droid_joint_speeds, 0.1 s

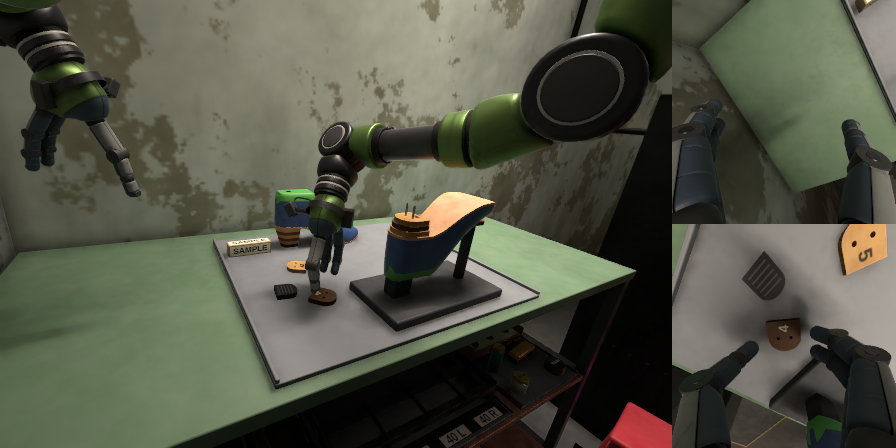R joints -9 14 65 36 -96 65, 499 -93 60, 0 0 -100, 54 -84 0, 57, tips 0 -37 145, 12 36 147, -12 37 147. L joints 5 38 57 27 -112 40, 690 223 227, 25 -2 -97, -72 -67 -18, 126, tips 0 75 145, 12 -74 147, -12 -74 147. Torso joints 818. Base. Camera 96 241 342, 71 -62 -33, -64 -77 9

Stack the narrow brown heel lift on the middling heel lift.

[0.00, 0.03, -0.11, -0.01, 0.07, -0.05, 0.55, 0.000, 0.000, 0.000, 0.000, 0.000, 0.000, 0.000, 0.000, 0.000, 0.00, 0.00, 0.00, 0.00, 0.00, 0.00, 0.00, 0.000, 0.000, 0.000, 0.000, 0.000, 0.000, 0.000, 0.000, 0.000, 0.000, 0.000, 0.000, 0.00]
